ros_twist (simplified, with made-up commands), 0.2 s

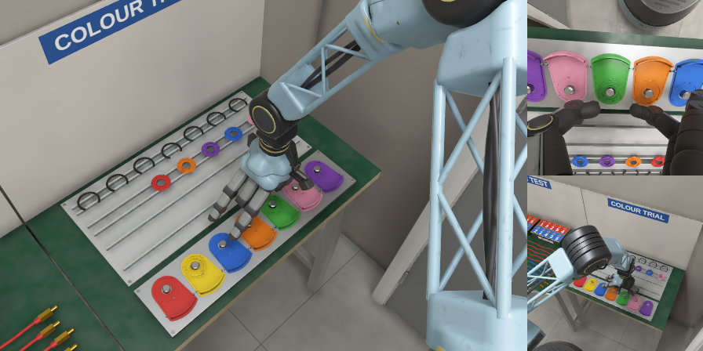R 636 -223 35, 0 3 -100, -14 99 3, 45, tips 0 -35 158, 30 122 159, 0 33 160, -30 124 157. Camera 186 172 951, 44 -38 -81, -58 -81 6

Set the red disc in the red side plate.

twist: {linear: {x: 0.151, y: 0.137, z: 0.005}, angular: {x: 0.00, y: 0.00, z: 0.00}}
gripper: {position: 0.045}
thumb: {thumb_x: 0.000, thumb_y: 0.000, thumb_z: 0.000}
index: {index_x: 0.000, index_y: 0.000, index_z: 0.000}
middle: {middle_x: 0.000, middle_y: 0.000, middle_z: 0.000}
ring: {ring_x: 0.000, ring_y: 0.000, ring_z: 0.000}
